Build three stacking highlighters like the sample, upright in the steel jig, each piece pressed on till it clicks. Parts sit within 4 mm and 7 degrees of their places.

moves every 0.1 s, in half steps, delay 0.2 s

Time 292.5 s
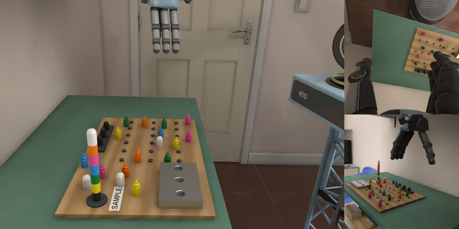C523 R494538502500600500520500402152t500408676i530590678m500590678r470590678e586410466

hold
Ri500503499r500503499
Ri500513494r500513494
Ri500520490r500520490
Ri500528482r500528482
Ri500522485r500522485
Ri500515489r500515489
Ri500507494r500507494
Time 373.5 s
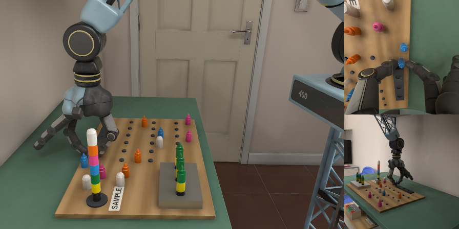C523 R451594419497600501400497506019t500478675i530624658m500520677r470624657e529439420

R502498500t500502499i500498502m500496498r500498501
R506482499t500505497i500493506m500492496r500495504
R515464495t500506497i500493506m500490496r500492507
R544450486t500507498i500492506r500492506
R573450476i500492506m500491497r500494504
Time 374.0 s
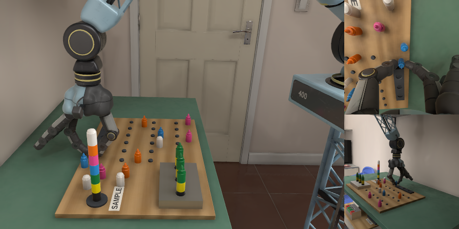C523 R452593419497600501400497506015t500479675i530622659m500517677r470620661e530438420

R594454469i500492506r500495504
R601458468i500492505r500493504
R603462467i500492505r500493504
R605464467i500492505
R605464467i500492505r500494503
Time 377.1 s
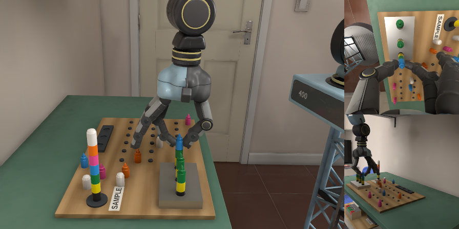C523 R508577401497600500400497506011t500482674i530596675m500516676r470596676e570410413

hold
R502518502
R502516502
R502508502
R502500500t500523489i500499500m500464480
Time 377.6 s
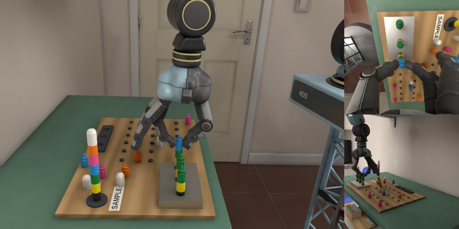C523 R508577401496600500400496506011t500483674i530595676m500516676r470595676e570410413

R502498500t500508497i500499500m500486495
Rt500500499i500501500m500499500
Rt500500499i500501500m500499500
Rt500500499m500500499
Rm500500499
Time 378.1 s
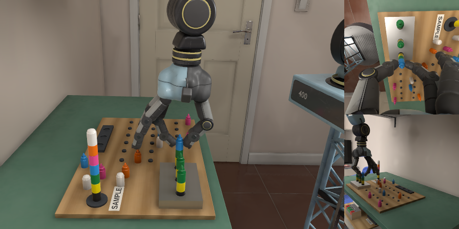C523 R508576401497600500400497506014t500480674i530595676m500517677r470595676e571410413

Rt500498500i500502499m500503500r500502499
Rt500497500m500504500
Rt500496500
Ri500507496r500507497
R500498502t500498501i500516491m500502501r500514492
R501486504t500498501i500516490m500502501r500517490
R502476510t500498501i500516489r500516490
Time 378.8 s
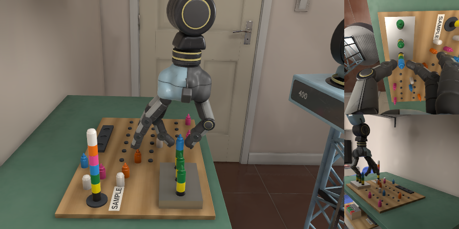C523 R508577401497600500400497506023t500476674i530600674m500522677r470600674e570410413

R507478531500498500500t500498501i500513490r500512492
R513492559500496500500r500509493
R510506582500496500500i500507495r500508494
R506516593500496500500
R495524597500496500500
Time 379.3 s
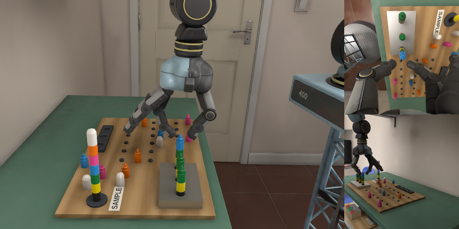C523 R510573407497600500400497504026t500474675i530621660m500524678r470619662e575408417

R484526598500496500500
R471526594502496500500
R462526590502496500500
R452526582502496500500
R452524572500496500500
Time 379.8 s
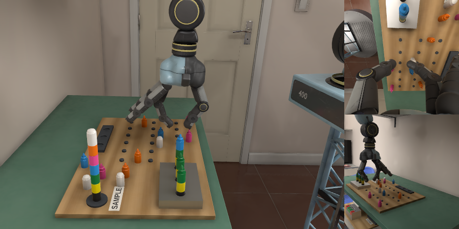C523 R507578432497600500400497501027t500474676i530625657m500524678r470624657e568410428

R458518552
R471512535500498502500
R485504516
hold
hold
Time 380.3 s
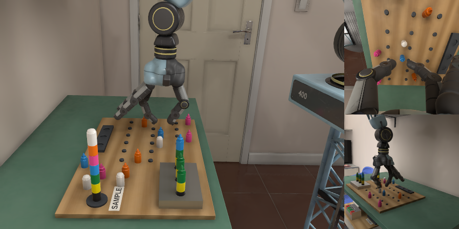C523 R496584449497600499400497497027t500474676i530625657m500524678r470624657e557416438

hold
R500514500502500500500
R500530500
R498542500
R500542500t500501500m500499500
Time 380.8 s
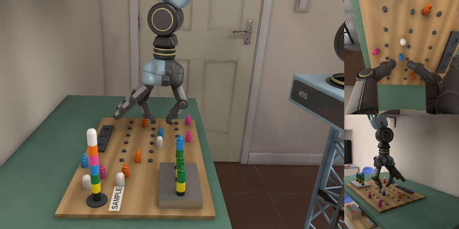C523 R496586449497600500400497497027t500474676i530625657m500524678r470624657e554418437

R500534500t500505500m500496500
R500522500t500508500
R500510500t500504500m500496500
Rt500504500m500496500
Rt500504500m500496500
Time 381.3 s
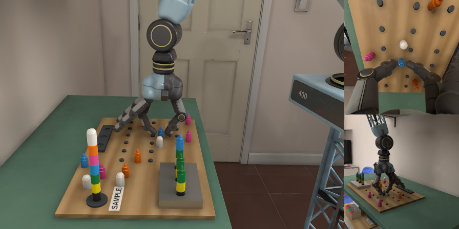C523 R496594449498600500400498497021t500477676i530625657m500521678r470624657e549422438

Rt500500501m500499500
Rt500502499i500499501m500496498r500499500
R500498500t500505498i500496504m500491497r500496504
R501480496t500507497i500492507m500489496r500492507
R503460485i500491507r500491507
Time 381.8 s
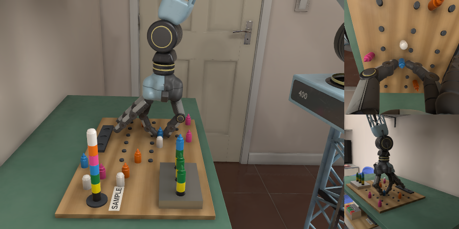C523 R496594449497600500400497497016t500480676i530624657m500519678r470624658e548422438

R511442455t500508497i500492506m500489496r500491507
R517438427i500492506r500493505
R518440406i500492505r500494504
R522444401i500492505r500497502
R521446399i500493504r500496502
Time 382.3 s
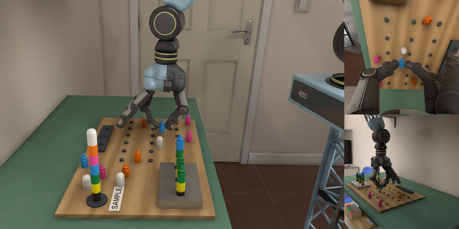C523 R498584440497600500400497497013t500481675i530613666m500517677r470612668e558415432

R521446399i500493504r500496502
R521448399i500493504r500496502
R521450399498500500500i500494503r500495503
R521454399i500496502r500494503
R522462401
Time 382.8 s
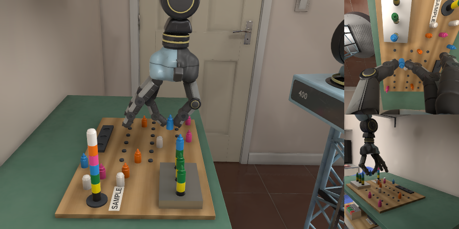C523 R504568412497600501400497497013t500481675i530601674m500517677r470604672e577407418

R518492414i500497501
R515524435r500497501
R506544464
R503544485i500498501r500497501
R501528496
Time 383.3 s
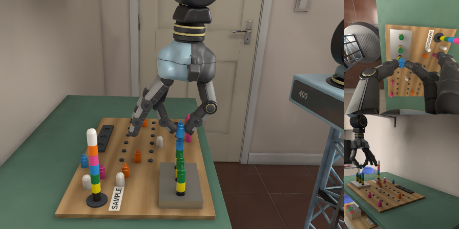C523 R508565391496600501400496497013t500481675i530596676m500517677r470598675e580406413

hold
hold
hold
R500506502t500509497i500501499m500487496
R500512502500500498500t500513495i500502499m500481492r500501500
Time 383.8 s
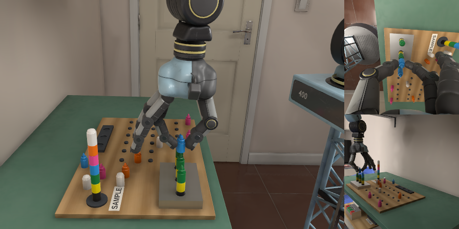C523 R508571389497600500400497497013t500481675i530594677m500517677r470595676e575408410

R500516500i500501499m500480492r500500501
R498518500t500514494m500479491r500499500
R500516500i500499500
R500510500
R500504500
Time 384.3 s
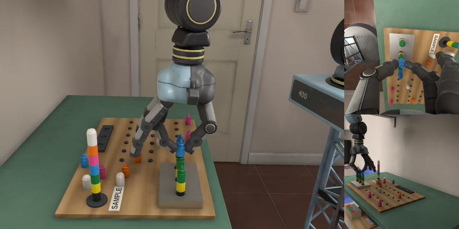C523 R508574389498600500400498497012t500482675i530595676m500517677r470595676e571410410

R500502500
hold
hold
R500508500t500517493i500502500m500474488r500502500
R500516500t500526487i500503499m500460477r500503499
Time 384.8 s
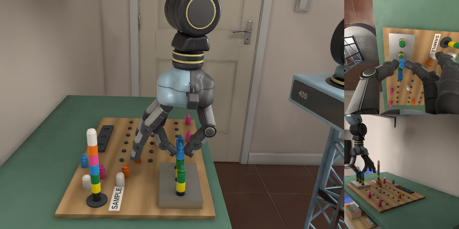C523 R508575389497600500400497497012t500482675i530594676m500517677r470594676e571410409

R500520500t500531483i500502500m500454471r500501500
R502522502t500531483i500499500m500454471
R502522502m500453471r500498501
hold
hold
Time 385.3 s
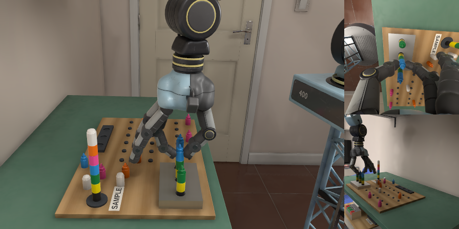C523 R508577389497600500400497497010t500484674i530596676m500517677r470596676e569411409

R502508500
R502500500t500523489m500463480
R502500500t500508497m500486495
Rt500500499m500499500
Rt500500499m500499500
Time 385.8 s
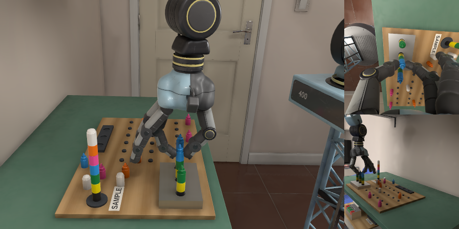C523 R508577389497600500400497497011t500483674i530595676m500517677r470595676e570411409

R500502502t500500499m500500499
Rt500500499m500500499
Rt500498500m500502500
Rt500497500m500503500
Rt500497500m500503500
Ri500502499m500502500r500502499
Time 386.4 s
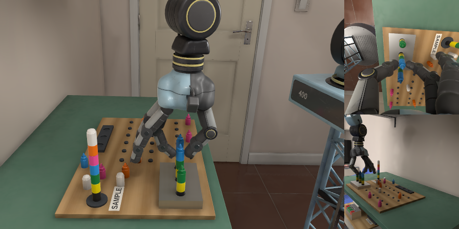C523 R508577389497600500400497497017t500480674i530595676m500521677r470595676e570411409

R500496500t500497501i500514493r500515492
R500476500t500496502i500520489m500501501r500517491
R496454501i500517490r500516490
R485440505500502500500t500497501i500516489m500501501r500514490
R468446511i500511491r500512491
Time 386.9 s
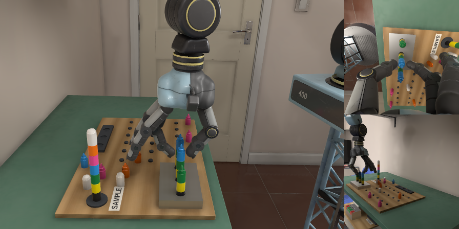C523 R508574389497600500400497497024t500476675i530610668m500523677r470609669e573409410

R443476519500504498500i500508493m500501500r500510492
R422508525500506500500i500504496
R406530529502508500500t500499500r500503497
R402536531502510500500
R400538532500510500500
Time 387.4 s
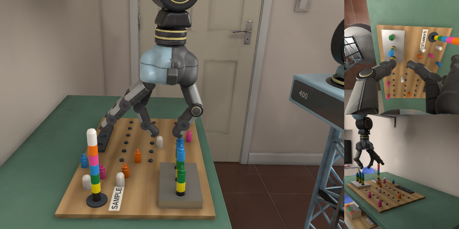C523 R495567394498600500400498501027t500474676i530623658m500524678r470623658e567411412

R399538532498508502500i500501500
R399538532498508502500
R400538532500508502500
R402538531500508502500
R408534530501508504500
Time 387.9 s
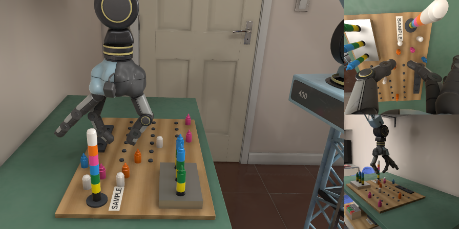C523 R471576401499600500400499508028t500473676i530625656m500525678r470625657e550422412

R429526524501506504500
R452518515500504502500
R475508507
hold
hold
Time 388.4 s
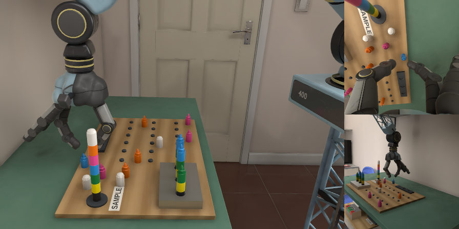C523 R451584408498600501401498514028t500473676i530625657m500525678r470625657e535434413

hold
R502514500500502502500
R502530500
R502542498
R500542498t500501500m500498500
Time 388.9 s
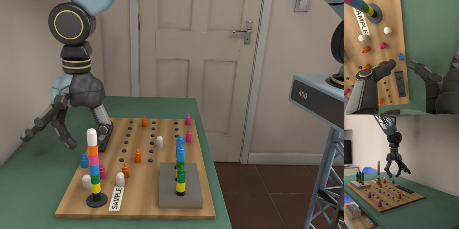C523 R450586408497600501401497515028t500473676i530625657m500525678r470625657e533436413

R500532500t500505500m500495500
R500522502t500508500m500492500
R500512500t500504500m500495500
R500504500t500504500m500495500
Rt500499500m500499500
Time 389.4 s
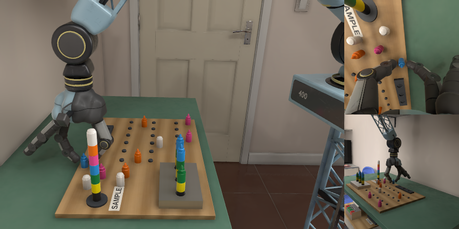C523 R450594408497600501401497515018t500478676i530625657m500519678r470625657e529440412

Rt500503499i500499501m500495498r500499501
Rt500505498i500496504m500491496r500493506
R500496500t500508497i500492507m500489495
R502480500i500492507m500490497r500492506
R510460500i500492507r500492506
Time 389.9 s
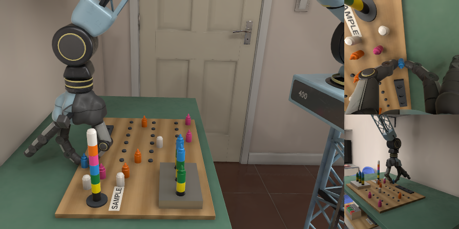C523 R450594408497600501401497515014t500479675i530623659m500517677r470621660e529440412

R534446497i500491507r500492506
R560444493i500492505m500490496r500492505
R581448487i500494504r500492505
R590456482500500500500i500496503r500492505
R595464475i500494504r500492505
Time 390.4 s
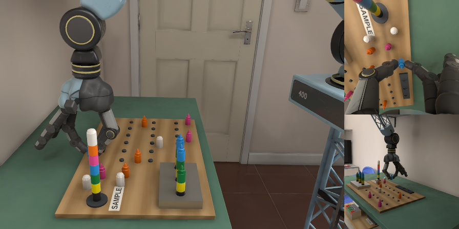C523 R456585407497600501401497515014t500480675i530611668m500517678r470611668e538432412

R594466469i500495503r500492505
R590466462i500499500r500493504
R587466457i500500499
R585466451i500498501r500498501
R582468445i500495503r500499500
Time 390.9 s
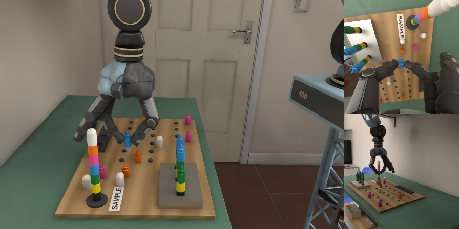C523 R482574399496600501401496515013t500480675i530604672m500516677r470598675e561415410

R577468438i500494503
R572474435
R564488437r500498501
R551506444i500498501
R531522463i500497501
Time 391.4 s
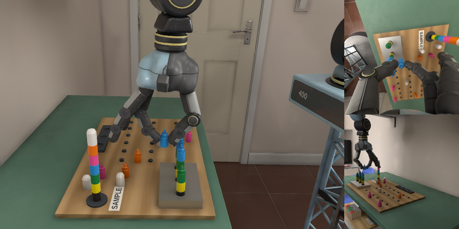C523 R503566384496600501401496515013t500480675i530598675m500516677r470597676e577408406

R515528482
R505520495
hold
hold
hold
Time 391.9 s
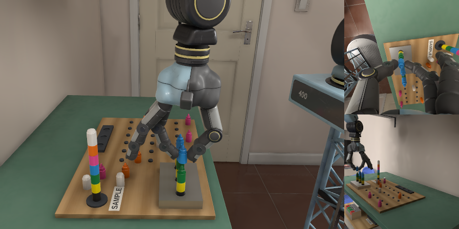C523 R509571377497600501401496515013t500480675i530595676m500516677r470595677e575409403

R498506502498498502500t500508497i500501500m500488495r500501499
R498512500t500512495m500482492
R498518500t500513495m500481492
R498518500i500499500m500481492
R500516502r500499500
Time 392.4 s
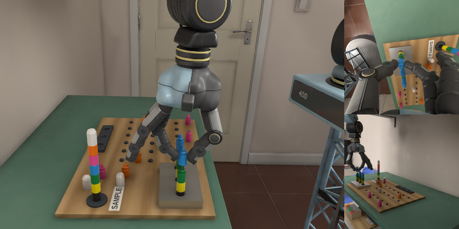C523 R508572377496600500401496514013t500480675i530596676m500516677r470595676e574410403

R500512500
R500506500
hold
hold
hold
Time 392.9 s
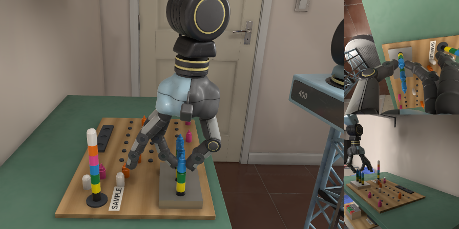C523 R508575377496600500401496514012t500481675i530595676m500516677r470594676e572411402

hold
R500508500t500521491i500503499m500468484r500503499
R500516500t500530484m500455472
R500520500t500531484i500501500m500455471r500501500
R500520500i500499500m500454471
R502520502i500498501r500498501
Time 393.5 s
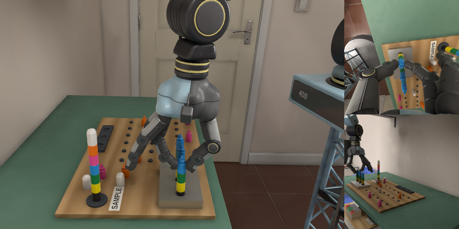C523 R508577377495600500401495514011t500482674i530597675m500516677r470596675e571412401

hold
hold
hold
R500506500
R500498500t500523489i500499500m500463480
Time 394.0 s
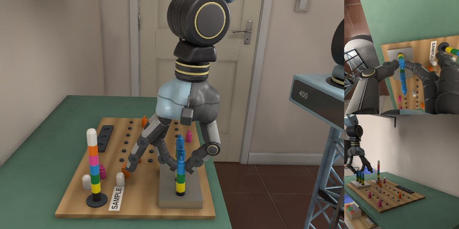C523 R508577377495600500401495514011t500483674i530596676m500516677r470595676e570412401

Rt500508497i500499500m500486495
R502500502t500500499i500501500m500499500
Rt500500499i500501500m500500499
Rt500500499m500500499
Rt500500499m500500499
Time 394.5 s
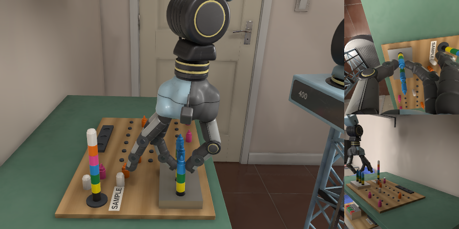C523 R508577377495600500401495514015t500480674i530596676m500518677r470595676e571412401

Rt500498500m500502500
Rt500497500m500503500
Rt500497500
Ri500505497m500503500r500505497
R500496500t500498501i500516491m500503501r500516491
R500478500t500498502i500517490r500520488
R501458504t500497502i500516490m500502501r500519488
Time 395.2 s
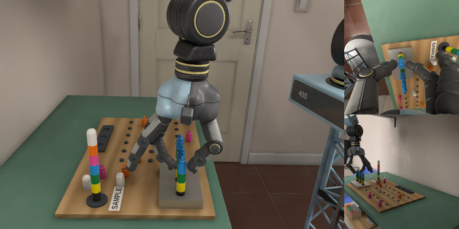C523 R508577377496600500401496514022t500477674i530598675m500522677r470597675e571412401

R502438518i500515489r500515489
R504436536i500511491r500509493
R507456560i500508494r500506495
R509486580r500504497
R510514594502500498500t500499500
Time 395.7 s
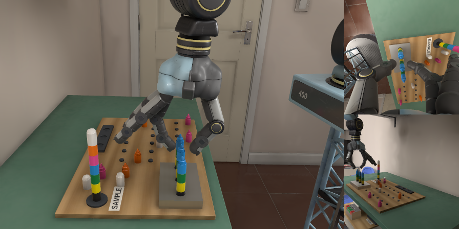C523 R509564382495600500401495514027t500474676i530622660m500524678r470622659e582406409

R511528598i500501499
R511536600i500501499
R511536600
R511536598
R513538597
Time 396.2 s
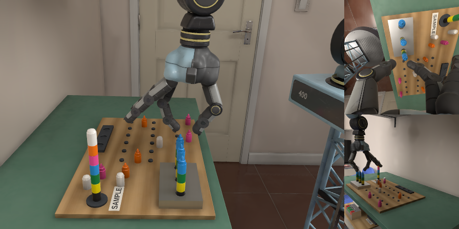C523 R512569407496600500401496514028t500473676i530624657m500524678r470625657e580406417

R513538597
R511536598502500498500
R511534596
R511534590
R511526569
